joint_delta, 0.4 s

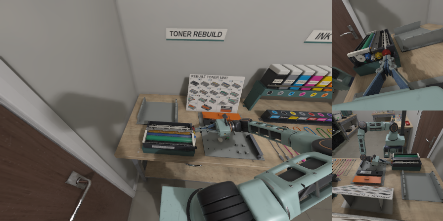R joints 72 79 52 93 6 70 56, 444 -30 957, -1 96 -28, 100 1 -1, 0. Torso joints 420. Base. Camera 1 142 1560, 71 6 -70, 8 -100 0

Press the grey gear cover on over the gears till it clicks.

R509504507489486512503500 B500500500
